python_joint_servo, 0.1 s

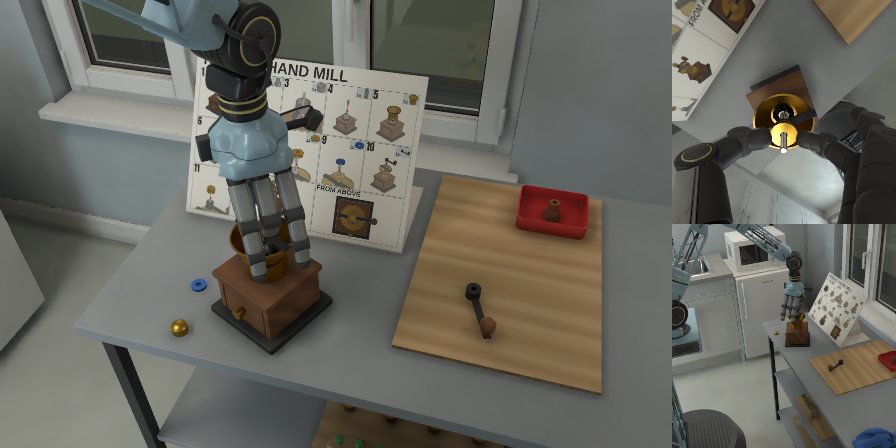R joints -28 31 -36 105 24 51 118, 696 2 191, 0 0 -100, -74 -67 0, 29, tips 0 -27 158, 30 95 176, 0 25 161, -30 95 176. Torso joints 519. Base. Camera 107 -351 769, 70 28 -66, 35 -94 -3
arm.servo_j([-0.489, 0.550, -0.636, 1.836, 0.410, 0.888, 2.064])
arm.gripper.move(0.029)
arm.move_thumb(0.000, -0.027, 0.158)
arm.move_index(0.030, 0.095, 0.176)
arm.move_middle(0.000, 0.025, 0.161)
arm.move_ring(-0.030, 0.095, 0.176)
torso.move(0.519)
base.move(0.000, 0.000, 0.000)

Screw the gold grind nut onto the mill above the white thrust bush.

arm.servo_j([-0.408, 0.523, -0.526, 1.835, 0.334, 0.869, 1.683])
arm.gripper.move(0.032)
arm.move_thumb(0.000, -0.030, 0.158)
arm.move_middle(0.000, 0.026, 0.161)
